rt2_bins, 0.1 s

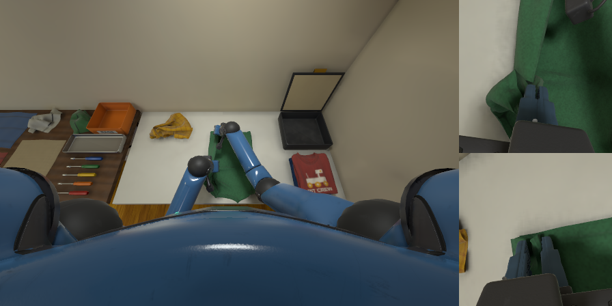R 618 72 32, 47 36 -81, 0 -91 -41, 17. L 372 85 105, 37 -8 -93, 0 -100 9, 3. Base. Head 0 63. Camera 94 0 796, 45 0 -89, 0 -100 0

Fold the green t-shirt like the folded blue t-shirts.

0 128 129 128 128 128 128 201 128 128 128 128 128 128 255 128 128 128 128 128
